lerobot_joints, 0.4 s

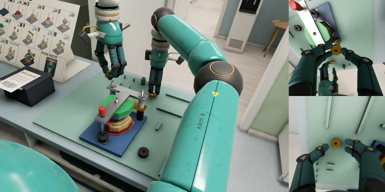R joints 129 34 -81 53 103 -98 -146, 615 -37 57, -3 -3 -100, -97 -25 4, 41, tips 0 -30 146, 12 29 147, -12 28 147. L joints 155 55 -98 94 -51 88 134, 462 59 164, -1 -3 -100, 38 92 -3, 19, tips 0 18 145, 12 -18 146, -12 -18 146. Torso joints 372. Base. Camera 24 -224 467, 75 29 -60, 41 -91 8
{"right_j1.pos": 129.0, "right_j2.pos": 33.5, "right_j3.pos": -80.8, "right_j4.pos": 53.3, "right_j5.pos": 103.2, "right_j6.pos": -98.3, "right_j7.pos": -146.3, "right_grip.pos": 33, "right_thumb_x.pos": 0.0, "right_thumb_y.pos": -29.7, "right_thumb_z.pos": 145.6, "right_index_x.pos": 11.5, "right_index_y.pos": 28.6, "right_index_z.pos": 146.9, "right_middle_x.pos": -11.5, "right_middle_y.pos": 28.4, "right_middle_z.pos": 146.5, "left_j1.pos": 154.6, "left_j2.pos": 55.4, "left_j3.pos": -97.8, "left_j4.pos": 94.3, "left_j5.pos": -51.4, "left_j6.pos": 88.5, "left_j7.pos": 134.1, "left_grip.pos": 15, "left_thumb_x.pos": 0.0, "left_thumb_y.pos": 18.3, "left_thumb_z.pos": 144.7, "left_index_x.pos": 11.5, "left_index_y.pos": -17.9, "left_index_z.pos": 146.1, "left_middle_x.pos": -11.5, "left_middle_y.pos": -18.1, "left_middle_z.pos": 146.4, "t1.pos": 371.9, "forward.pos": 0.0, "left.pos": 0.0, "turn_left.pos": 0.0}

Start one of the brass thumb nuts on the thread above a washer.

{"right_j1.pos": 128.9, "right_j2.pos": 33.6, "right_j3.pos": -80.8, "right_j4.pos": 53.3, "right_j5.pos": 103.2, "right_j6.pos": -98.2, "right_j7.pos": -146.3, "right_grip.pos": 33, "right_thumb_x.pos": 0.0, "right_thumb_y.pos": -29.5, "right_thumb_z.pos": 145.5, "right_index_x.pos": 11.5, "right_index_y.pos": 29.1, "right_index_z.pos": 146.8, "right_middle_x.pos": -11.5, "right_middle_y.pos": 28.3, "right_middle_z.pos": 146.4, "left_j1.pos": 155.2, "left_j2.pos": 54.2, "left_j3.pos": -99.3, "left_j4.pos": 93.0, "left_j5.pos": -51.4, "left_j6.pos": 87.3, "left_j7.pos": 142.0, "left_grip.pos": 4, "left_thumb_x.pos": 0.0, "left_thumb_y.pos": 3.2, "left_thumb_z.pos": 138.6, "left_index_x.pos": 11.5, "left_index_y.pos": -7.0, "left_index_z.pos": 142.2, "left_middle_x.pos": -11.5, "left_middle_y.pos": -7.1, "left_middle_z.pos": 142.7, "t1.pos": 371.9, "forward.pos": -0.2, "left.pos": 0.0, "turn_left.pos": 0.0}
